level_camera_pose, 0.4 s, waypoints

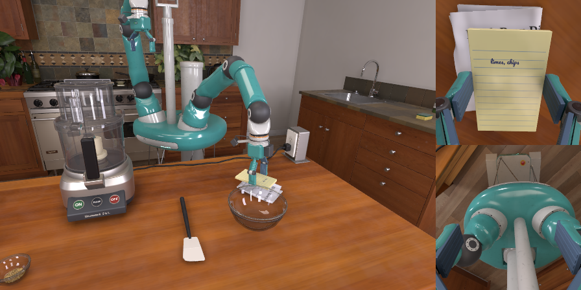R -321 41 1152, 0 100 0, -90 0 44, 96. L 155 433 784, 7 100 -5, -58 0 -82, 75. Camera 493, 1 37 93, 100 -3 0
R420510538500600500410500544096 L539608446507600495442500418075

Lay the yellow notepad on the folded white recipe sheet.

L542616446508600495447500415069
